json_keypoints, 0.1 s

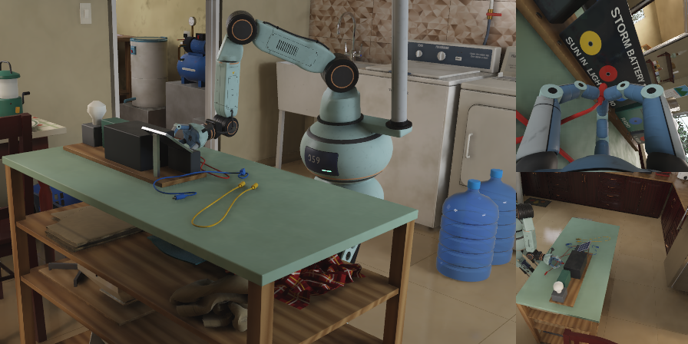R 496 -288 48, 99 -3 -14, 4 -87 50, 8, tips 0 -13 132, 10 6 130, -10 7 132. Base. Camera 1797 1297 565, -71 -65 -28, -68 73 3
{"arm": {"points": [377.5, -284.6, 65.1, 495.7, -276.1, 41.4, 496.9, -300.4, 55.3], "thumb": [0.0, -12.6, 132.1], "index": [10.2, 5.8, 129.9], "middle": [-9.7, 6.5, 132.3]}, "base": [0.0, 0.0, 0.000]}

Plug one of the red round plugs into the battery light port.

{"arm": {"points": [383.6, -284.0, 67.6, 501.8, -279.5, 45.3, 502.7, -296.8, 55.3], "thumb": [0.0, -0.1, 123.6], "index": [-1.3, -1.7, 119.4], "middle": [4.8, -5.0, 119.3]}, "base": [-0.1, 0.1, 0.000]}
